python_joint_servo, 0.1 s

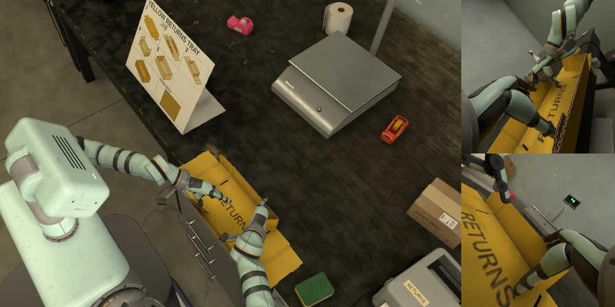R joints 42 44 -67 102 0 -40 88, 502 -64 835, 36 28 -89, 80 41 45, 61, tips 14 -11 103, 14 89 104, 4 37 63. L joints 18 38 -44 119 32 -42 33, 403 40 866, 26 -37 -89, -66 60 -44, 59, tips 12 9 104, 13 -89 104, 5 -37 63. Torso joints 281. Base. Camera 87 -472 2062, 32 44 -84, 81 -59 0
right.servo_j([0.735, 0.767, -1.172, 1.780, 0.009, -0.693, 1.539])
right.gripper.move(0.061)
right.move_thumb(0.014, -0.011, 0.103)
right.move_index(0.014, 0.089, 0.104)
right.move_middle(0.004, 0.037, 0.063)
left.servo_j([0.322, 0.662, -0.764, 2.083, 0.565, -0.737, 0.582])
left.gripper.move(0.059)
left.move_thumb(0.012, 0.009, 0.104)
left.move_index(0.013, -0.089, 0.104)
left.move_middle(0.005, -0.037, 0.063)
torso.move(0.281)
base.move(0.000, 0.000, 0.000)

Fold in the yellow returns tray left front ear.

right.servo_j([0.717, 0.751, -1.174, 1.746, -0.040, -0.651, 1.536])
right.gripper.move(0.066)
right.move_thumb(0.013, -0.022, 0.098)
right.move_index(0.016, 0.074, 0.107)
right.move_middle(0.005, 0.039, 0.065)
left.servo_j([0.368, 0.728, -0.754, 2.064, 0.637, -0.695, 0.569])
left.move_thumb(0.013, 0.010, 0.103)
